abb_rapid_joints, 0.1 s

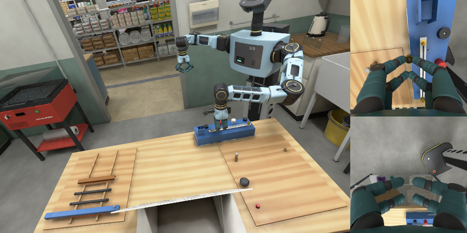R joints 95 87 -81 126 -81 101 70, 362 -340 234, 0 0 -100, -87 50 0, 13, tips 19 -15 109, 19 14 109, -19 15 109, -19 -15 109. L joints 68 34 -66 83 -110 99 -81, 540 177 122, 0 1 -100, -57 -82 -1, 9, tips 18 13 130, 19 -12 131, -19 -5 130, -19 6 130. Torso joints 715. Base. Camera 1083 678 770, -39 -70 -60, -81 57 -14
T_ROB_R: MoveAbsJ [94.9,86.8,-80.6,125.7,-81.4,101.3,69.7], vmax, fine, tool0;
T_ROB_R: g_MoveTo 12.7;
T_ROB_R: Set_thumb [18.6,-14.7,108.9];
T_ROB_R: Set_index [18.6,14.1,108.8];
T_ROB_R: Set_middle [-18.6,14.8,108.8];
T_ROB_R: Set_ring [-18.6,-14.8,108.7];
T_ROB_L: MoveAbsJ [68.5,33.6,-65.6,82.8,-109.9,99.1,-80.9], vmax, fine, tool0;
T_ROB_L: g_MoveTo 9.3;
T_ROB_L: Set_thumb [18.1,13.4,130.1];
T_ROB_L: Set_index [18.6,-12.1,130.9];
T_ROB_L: Set_middle [-18.6,-5.2,129.7];
T_ROB_L: Set_ring [-18.6,5.8,129.8];
Set_torso [714.8];
Set_base [0.0,0.0,0.0];

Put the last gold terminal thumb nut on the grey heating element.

T_ROB_R: g_MoveTo 12.5;
T_ROB_R: Set_thumb [18.6,-14.1,108.8];
T_ROB_R: Set_index [18.6,14.2,108.8];
T_ROB_R: Set_middle [-18.6,14.0,108.4];
T_ROB_R: Set_ring [-18.6,-14.4,108.3];
T_ROB_L: MoveAbsJ [67.8,29.4,-64.7,81.4,-111.8,100.3,-57.0], vmax, fine, tool0;
T_ROB_L: g_MoveTo 0.0;
T_ROB_L: Set_thumb [18.1,3.8,126.1];
T_ROB_L: Set_index [18.6,3.8,123.3];
T_ROB_L: Set_middle [-18.6,7.6,122.6];
T_ROB_L: Set_ring [-18.6,-7.5,122.7];
Set_base [-0.1,0.0,0.0];
